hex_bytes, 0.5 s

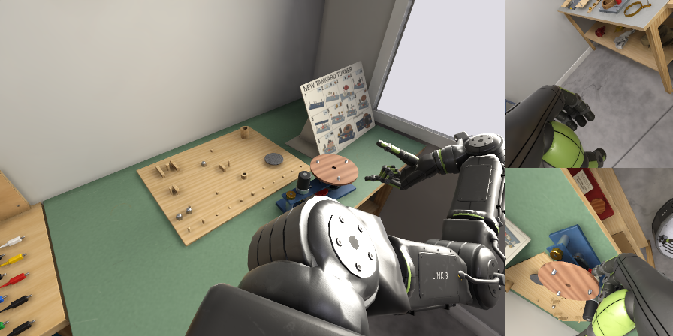R 337 424 528, -86 3 52, -1 100 -8, 71, tips 15 -12 123, 15 105 124, 6 44 74, -10 40 66, -21 39 59. L -375 310 -515, -1 100 0, 91 1 42, 41, tips 15 -19 124, 21 -75 125, 4 -75 125, -13 -75 121, -28 -76 109. Base. Head -70 40. Camera 595, 0 64 77, 100 0 0

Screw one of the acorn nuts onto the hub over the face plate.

5D4604AB6800800800A458029478077F76DD80E800800800800800800800800800800800800800800800944800800800800800800800800800800800800800800800800800800800800
